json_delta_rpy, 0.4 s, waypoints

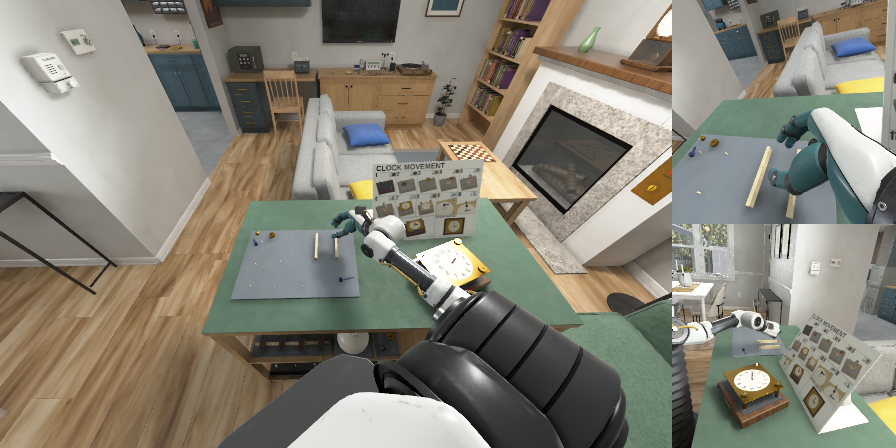R 499 -361 110, 47 60 -65, 79 -62 0, 38, tips 15 20 124, 24 73 125, 6 73 125, -10 40 66, -21 39 60. Base. Head -35 46. Camera 59 -52 698, 57 -40 -72, -58 -81 0

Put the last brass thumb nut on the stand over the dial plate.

{"arm": {"position": {"x": -0.2, "y": 0.6, "z": 0.9}, "grip": 0.39, "thumb": {"thumb_x": 0.6, "thumb_y": -0.5, "thumb_z": 0.0}, "index": {"index_x": 0.0, "index_y": -0.1, "index_z": 0.0}, "middle": {"middle_x": 0.1, "middle_y": 0.8, "middle_z": 0.0}, "ring": {"ring_x": 0.0, "ring_y": 0.1, "ring_z": -0.6}, "little": {"little_x": 0.3, "little_y": -0.1, "little_z": 0.0}}, "base": {"forward": 31.1, "left": 63.6, "turn_left": 5.6}}
